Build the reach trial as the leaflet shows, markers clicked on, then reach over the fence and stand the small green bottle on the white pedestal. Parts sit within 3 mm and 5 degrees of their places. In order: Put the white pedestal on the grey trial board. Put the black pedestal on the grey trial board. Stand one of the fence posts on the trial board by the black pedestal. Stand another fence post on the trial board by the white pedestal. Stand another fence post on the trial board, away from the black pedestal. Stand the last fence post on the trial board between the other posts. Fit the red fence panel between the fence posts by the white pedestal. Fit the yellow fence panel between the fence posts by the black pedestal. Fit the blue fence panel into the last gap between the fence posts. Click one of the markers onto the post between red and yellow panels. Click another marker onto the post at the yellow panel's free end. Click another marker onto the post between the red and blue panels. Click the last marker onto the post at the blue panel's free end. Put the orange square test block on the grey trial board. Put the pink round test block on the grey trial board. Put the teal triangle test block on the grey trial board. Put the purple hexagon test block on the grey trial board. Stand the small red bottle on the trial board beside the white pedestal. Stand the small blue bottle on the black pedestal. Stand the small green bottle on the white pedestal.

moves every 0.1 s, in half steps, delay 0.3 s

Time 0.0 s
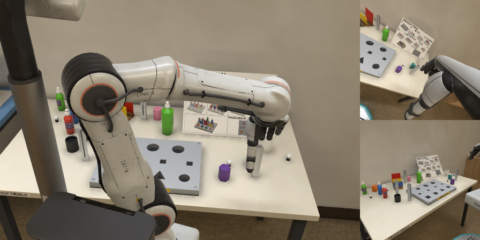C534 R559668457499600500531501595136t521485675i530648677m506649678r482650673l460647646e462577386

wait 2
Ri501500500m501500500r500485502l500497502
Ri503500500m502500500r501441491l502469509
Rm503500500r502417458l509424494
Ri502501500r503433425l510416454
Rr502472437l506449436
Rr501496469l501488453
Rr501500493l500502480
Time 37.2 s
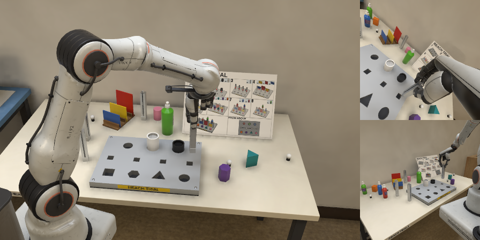C534 R517688523500600500498500600017t521546677i534584679m509585678r486561580l469560572e448581430

R493528496500510500500
R490540496501514499500
R491540498500516497500
R493532496500512497500
R497524497
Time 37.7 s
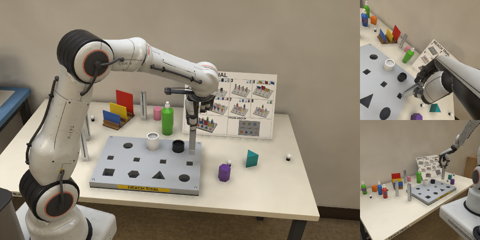C534 R516691522500600500502500600017t521545677i533584679m509584678r486561580l469560572e448581430

R498516496
R499512499
hold
R499500499
hold
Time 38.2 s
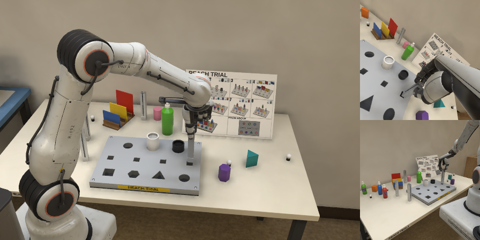C534 R515699522501600499510500599017t521545677i533584679m509584678r486561580l469560572e448582431

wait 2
R500500497501500501500
R498504496
R498508496503500503500
R498510496
R498510496501498501500
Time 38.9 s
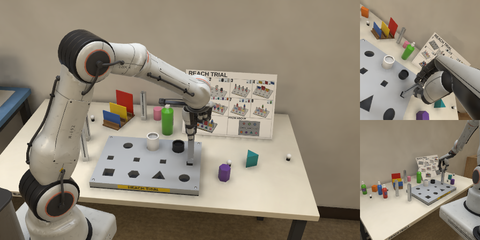C534 R515701522501600500510500600017t521545677i533584679m509584678r486561580l469560572e448582432

R499510499
R499508499
R499508499
R499508499
R499510499
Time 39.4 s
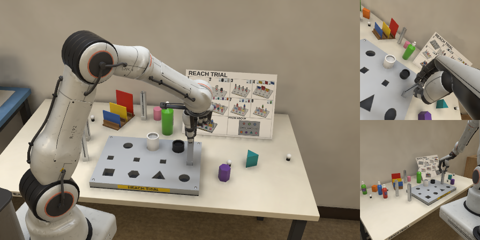C534 R515704522499600501509499600017t521545677i533584679m509584678r486561580l469560572e450583432

R499510499
R499510499
R499508499
R499508499
R499506499
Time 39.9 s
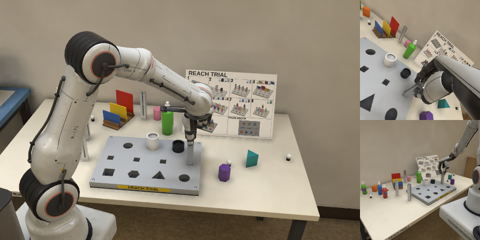C534 R515707522499600501509499600017t521545677i533584679m509584678r486561580l469560572e451584434

R499504499
hold
hold
R499498499
hold
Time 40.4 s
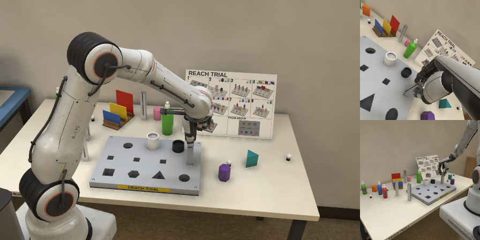C534 R514709522500600501509499600017t521545677i533584679m509584678r486561580l469560572e452584434

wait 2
Rt503527491i497483494m499487495
R499500499t501511497i499493498m500495498
Rt500499500i500501500m500501500
R500502497t500499500i500501500
Rt500499500i500502500m500502500
Rt500499500i500502500m500502500
Rt500496500i500506500m500505500r500499501l500499501
Rt501490500i500512500m500510500r500496504l501497504
Rt501487500i500515499m500514500r500497509l501497508
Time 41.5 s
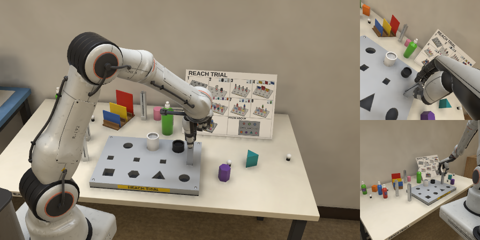C534 R515709522499600501509499600023t521543677i534586679m509587678r486561580l469560572e452584434

Ri500511499m500512500l500499505
Rt500496500r500500504l501500503
Rr500500503l501500502
Rr500500503
Rr500500503l500500502
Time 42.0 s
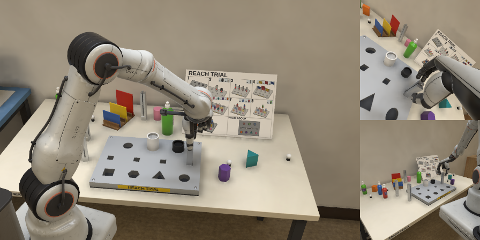C534 R515709522499600501509499600053t521529677i534603678m509603678r486558588l469557579e452584434

Rr500500503l500500502
Rl500500502
Rl501500502
Rl501499502
R499496499
R499486499
R499476499
R499468499
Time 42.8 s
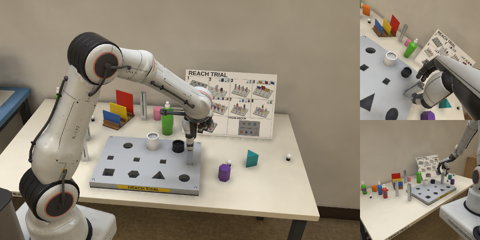C534 R515709522500600501509499600053t521529677i534603678m509604678r486558593l470556584e452584434

R499468499
R499468499
R497468500
R493466510
R484468524
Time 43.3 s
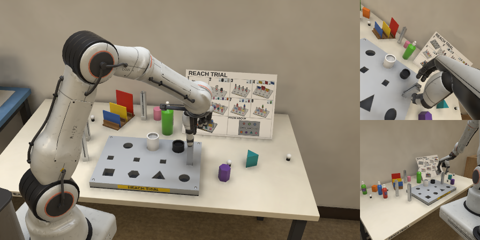C534 R514703522500600501509499600053t521529677i534603678m509604678r486558594l470555585e449582432

R469472550500502500500
R455478575
R447486587500502500500
R446490591500504500500
R443492594
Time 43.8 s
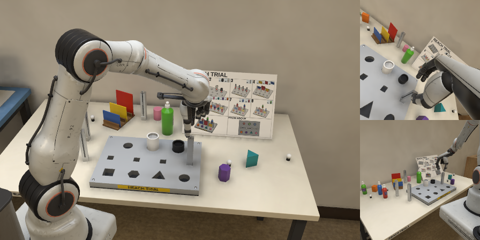C534 R511695528500600502510499600053t521529677i534603678m509604678r486558594l470555585e446581432

R443494594501504499500
R444496592501504499500
R444496592503504500500
R444496592503504500500
R444496592503504500500
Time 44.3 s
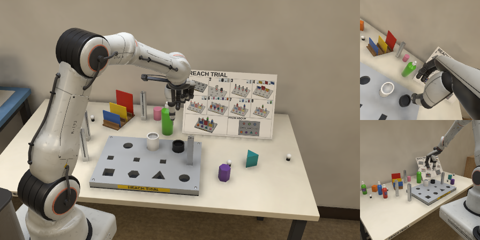C534 R497693552500600500513501599053t521529677i534603678m509604678r486558594l470555585e444584442

R443498594503504500500
R444500592
R446502591503504500500
R444502592
R444506592504504498500
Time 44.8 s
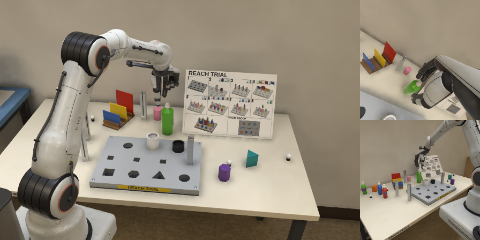C534 R482693578499600499517501599053t521529677i534603678m509604678r486558594l470555585e442592457

R448508588504504498500
R456510576
R466512559
R477514538503500500500
R487516521
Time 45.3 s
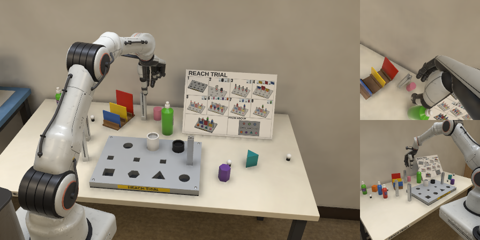C534 R467695603500600499520501598053t521529677i534603678m509604678r486558594l470555585e438605473

R496516510
R500512503
hold
R501502496
hold
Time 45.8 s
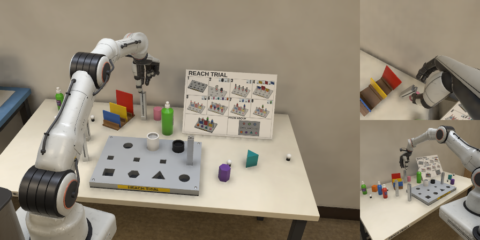C534 R462699614500600499520501598053t521529677i534603678m509604678r486558594l470555585e437615481

hold
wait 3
R503496497
hold
hold
hold
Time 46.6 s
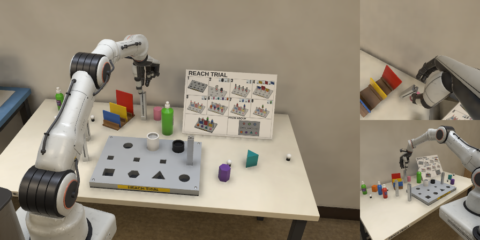C534 R462700614500600500520500598053t521529677i534603678m509604678r486558594l470555585e437615481

R503510497t500506500i500496500m500495500
R503522497
R501532496t500505500i500496500m500495500
R501534496t500505500i500496500m500495500
R503530497t500505500i500496500m500495500
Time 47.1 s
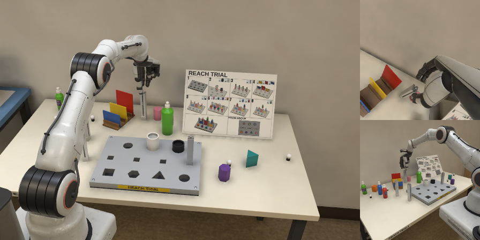C534 R462702613500600500520500598047t521532677i534601678m509601678r486558594l470555585e437615481

R501522499t500505500i500496500m500495500
R501512499t500505500i500496500m500495500
R500508497t500505500i500496500m500495500
R500504497t500505500i500496500m500495500
Rt500505500i500496500m500495500
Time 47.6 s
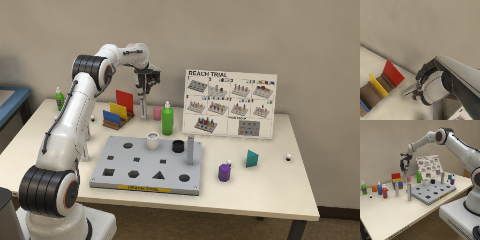C534 R462710613500600500520500598033t522540677i534595678m509593678r486558594l470555585e437617482

Rt499505500i500496500m500495500
Rt499500499i500495500m500500499
Ri500495500m500500499
Rt500509497i500498499m500495498
Rt502523494i499494498m500489497r500500497l500501497
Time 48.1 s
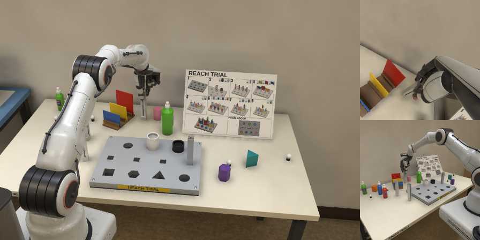C534 R462711613500600500520500598021t522545677i534588678m509587679r486558594l470555585e437618482

Rt504535489i498488496m499484494r500500496l501500496
Rt504536486i497485494m499482492r500500496l501501496
Rt504534487i497484494m499481491r500500496l501501496
Rr500500496
Rr500501496l500501497
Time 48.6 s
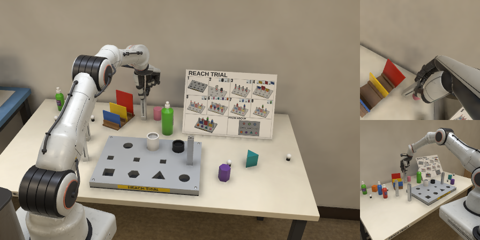C534 R462711613500600500520500598018t522549676i534587678m509587678r486557590l470556581e437618482

R500496497r500501496l500501497
R500484494
R501472487500502500500r499501496l500501497
R501462463500510500500
R499464435500518500500
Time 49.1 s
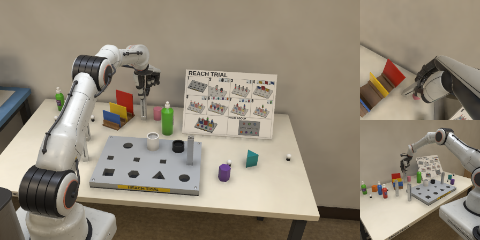C534 R462710613500600500520500598017t522548676i534587678m509587678r486558584l470558576e437617482

R497468425500528500500r500502498l500501498
R497478425499536501500
R499484426497538500500
R500486428497538500500
R500484428499540499500
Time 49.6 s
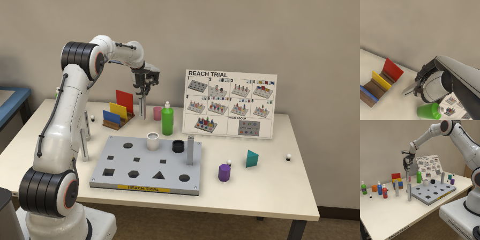C534 R462703600500600501536499593017t522548676i534587678m509587678r486560580l469559573e434604473

R499486429496540499500
R499488429496540499500
R500490428496538499500
R500490428497538500500
R500490428497540500500
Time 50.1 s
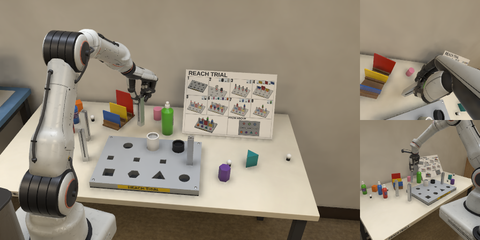C534 R462699581499600501568499574017t522548676i534587678m509587678r486560580l469560572e429591460

R497490428496540499500
R499492429496538499500
R500492428497538500500
R500492428497538500500
R500492428497540500500
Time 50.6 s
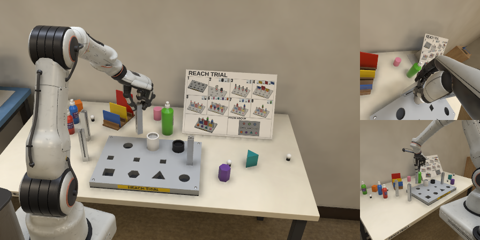C534 R461697562500600502589499545017t522548676i534587678m509587678r486560580l469560572e424585451

R500494428496540502500
R499498426496538502500
R499498424497538500500
R499502426497530500500t503533487m498480490
R500508431497522500500
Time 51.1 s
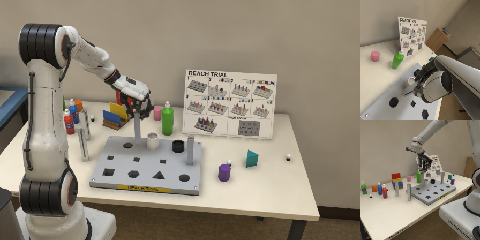C534 R461695543500600502599500510017t522548676i534587678m509587678r486560580l469560572e422581443

R500518452
R500522476497504500500
R501520493
R501514496
R501506496
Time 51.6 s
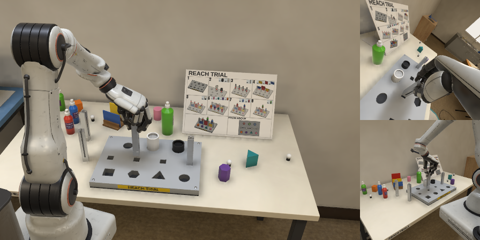C534 R460698527501600501600500490017t522548677i533587678m508586678r486560580l469560572e421579436

R501500499499500501500
hold
hold
R500498497
hold
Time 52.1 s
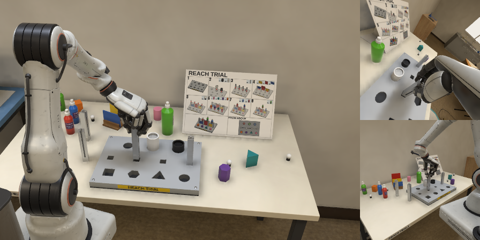C534 R461701527500600500599500490017t522548677i533587678m508586678r486560580l469560572e422579438

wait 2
R500500497
R500504497500498497500
R498508496500496497500
R500510497
R500510497
R501510499
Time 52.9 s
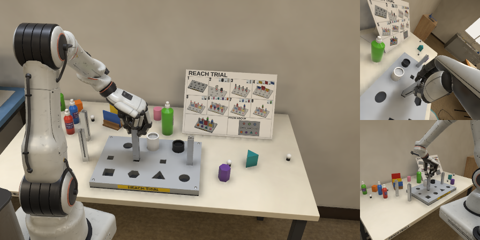C534 R460702527501600500600499491017t522548677i533587678m508586678r486560580l469560572e421579438

R501508499
R501508499
R500510497
R500510497
R500510497
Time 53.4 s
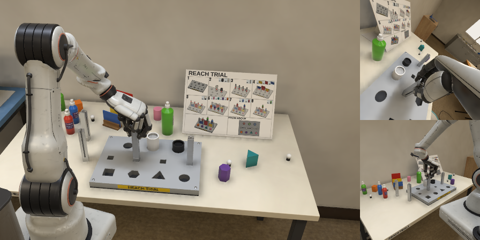C534 R460705527501600500600499492017t522548677i533587678m508586678r486560580l469560572e421580440

R501508499t502533487
R501508499
R501508499
hold
R500500497
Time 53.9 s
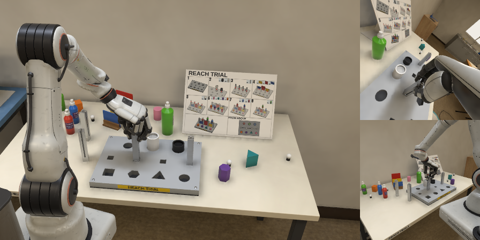C534 R460708526501600500600499492017t522548676i533587678m508586678r486560580l469560572e421581442

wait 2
Rt501517495i499492498m500490496
Rt499500500i500499500m500499500
Rt500499500i500501500m500501500
Rt500499500i500502500m500501500
Rt500499500i500502500m500502500
Rt500498500i500503500m500503500
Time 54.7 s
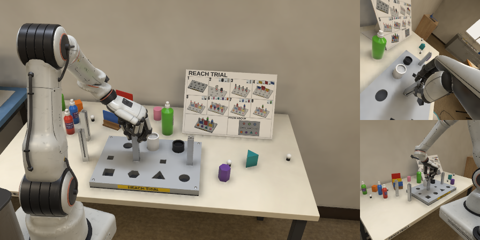C534 R460709526501600500600499492019t522547677i534588678m508587678r486560580l469560572e422581442

R501500499t500490500i500508500m500509500r500500504l501498504
Rt500486500i500513500m500513500r500498505l500498504
Rt500487500i500512500m500511500r500496506l501497508
Ri500506500r500498508l500499505
Rl500500504
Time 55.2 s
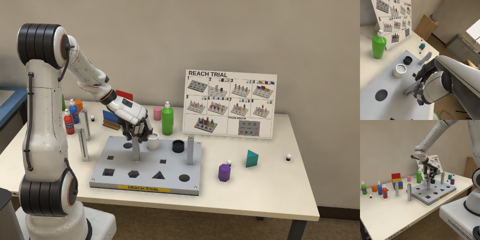C534 R460709526501600500600499492030t521542677i534593678m508593678r486560581l469559573e422581443

Rr500501505l500500502
Rr500500503l501500502
Rm501500500l501500502
Rr500500501l501500502
Rl500499502
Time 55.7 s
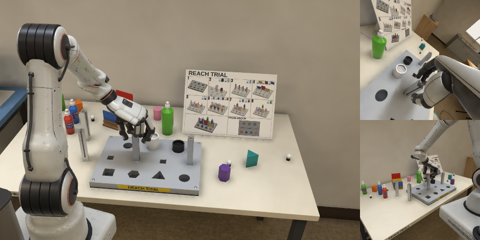C534 R460709526501600500600499492053t521529677i534604678m508603678r486558591l469557581e422581443

Rl500499501
hold
R500490497
R500480497
R501470499
R501468499
R501468499
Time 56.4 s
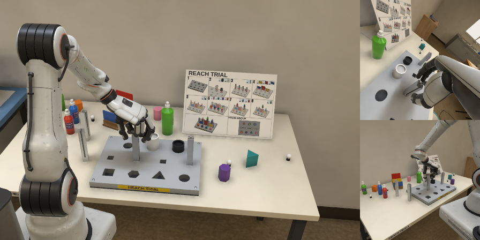C534 R460708526501600500600499492054t521529677i534604678m509603678r486557593l469556584e422581442

R500468497
R493464502
R479462511
R459466528500502500500
R433474548500506500500
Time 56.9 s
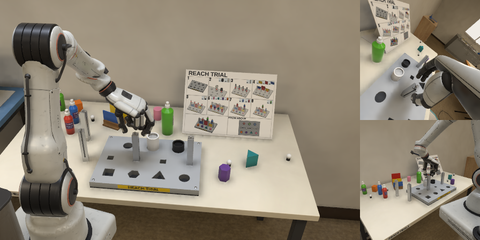C534 R460699526501600500600499492054t521529677i534604678m509603678r486557593l469556584e421579438

R415486559499508501500
R409496563499510501500
R409500563500510503500
R409500563500510503500
R409500563500510503500
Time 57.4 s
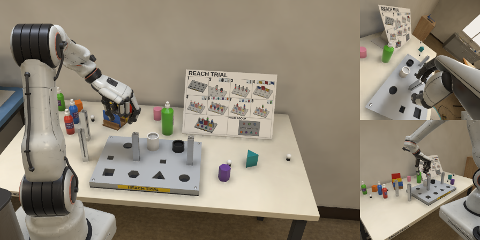C534 R444693538502600500599498487054t521529677i534604678m509603678r486557593l469556584e418581443

R409500563500508503500
R409502563502508504500
R409504563502510504500
R420510557503508503500
R433516545503506503500
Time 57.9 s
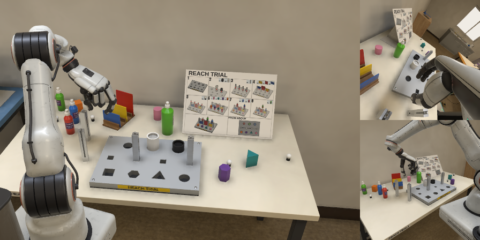C534 R420693555501600499597499477054t521529677i534604678m509603678r486557593l469556584e408592461

R454518531
R474522520
R488522511
R496518502
R499508499
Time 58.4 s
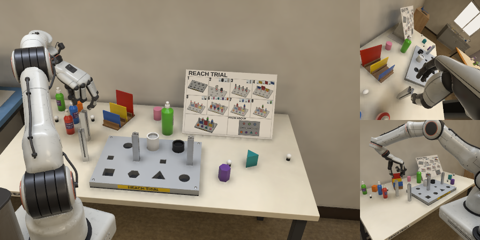C534 R401696568501600500596499471054t521529677i534604678m509603678r486557593l469556584e399609475

R501502499
hold
R503498497
hold
hold
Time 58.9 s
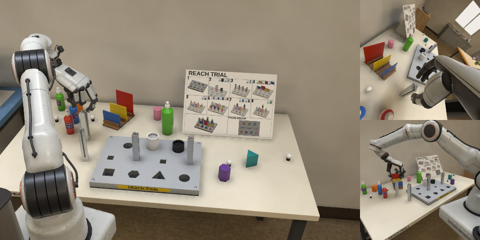C534 R400700569500600500596500471054t521529677i534604678m509603678r486557593l469556584e397612477

hold
R504510498500502500500t500506500i500495500m500495500
R506522500
R506532500499502499500t500506500i500495500m500494500
R501534499t500505500i500495500m500494500
R500530497t500505500i500495500m500494500
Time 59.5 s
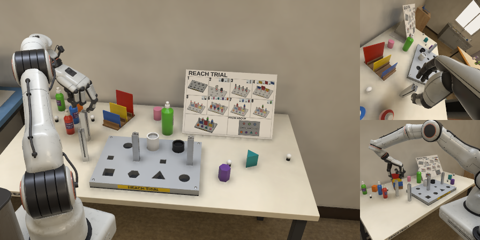C534 R400701569500600500596500471051t522530677i534603678m509602678r486557593l469556584e398612477

R500520497t500505500i500495500m500494500
R503514497t500505500i500495500m500494500
R503510497t500505500i500495500m500494500
R501504499t500505500i500495500m500494500
Rt499506500i500495500m500494500
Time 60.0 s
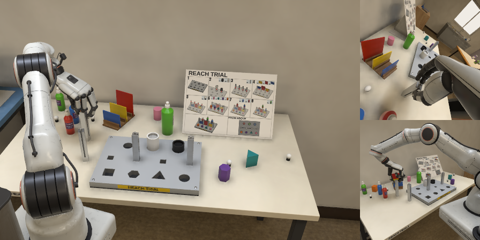C534 R401709569501600499595499470032t522539677i534594678m509592678r486557593l469556584e397615479

Rt499501500i500495500m500499500
Ri500494500
Rt500510497i499497499m499494498
Rt502524493i498493497m499488495r500500497l501500497
Rt504536487i497487494m499483492r500500496l501501496
